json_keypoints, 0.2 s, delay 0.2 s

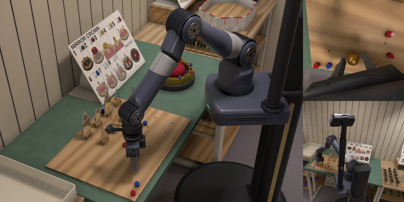R 483 326 39, -1 -1 -100, 0 -100 1, 52. Base. Camera 455 1448 1119, -3 -81 -59, -100 4 -1
{"arm": {"points": [483.3, 327.9, 158.8, 482.7, 362.2, 38.4, 482.6, 290.7, 39.3]}, "base": [0.0, 0.0, 0.000]}

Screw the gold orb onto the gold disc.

{"arm": {"points": [483.4, 327.6, 158.8, 482.7, 336.4, 38.7, 482.7, 316.1, 39.0]}, "base": [-0.1, 0.1, 0.000]}
